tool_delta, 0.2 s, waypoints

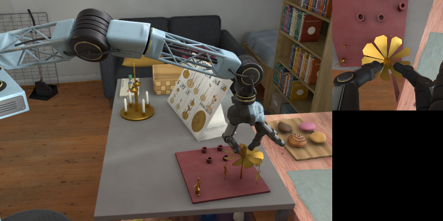R 254 642 917, 7 100 2, 99 -7 15, 29, tips 0 -28 176, 30 122 160, 0 24 178, -30 120 161. Camera 798, -1 48 88, 100 2 0

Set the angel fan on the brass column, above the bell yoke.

R501500508500500500489t500505500i500503497m500494500r500505496
